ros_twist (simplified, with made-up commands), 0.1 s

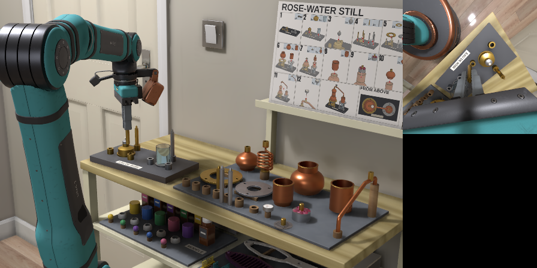R 362 272 130, 0 -1 -100, 31 95 -1, 10. Camera -443 -1133 598, 58 76 -29, 80 -61 0

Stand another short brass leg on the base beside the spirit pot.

twist: {linear: {x: -0.016, y: 0.154, z: -0.030}, angular: {x: 0.00, y: 0.00, z: 0.00}}
gripper: {position: 0.000}
